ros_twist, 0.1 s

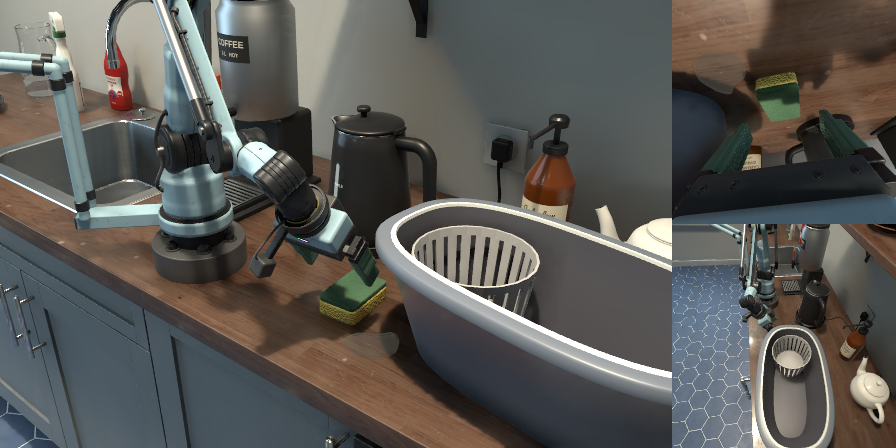R 189 221 88, -42 37 -83, -67 -74 0, 94. Camera 1012 140 572, -89 8 -45, 10 100 -1

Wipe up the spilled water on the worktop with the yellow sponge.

twist: {linear: {x: 0.000, y: 0.000, z: 0.000}, angular: {x: 0.00, y: 0.00, z: 0.00}}
gripper: {position: 0.094}
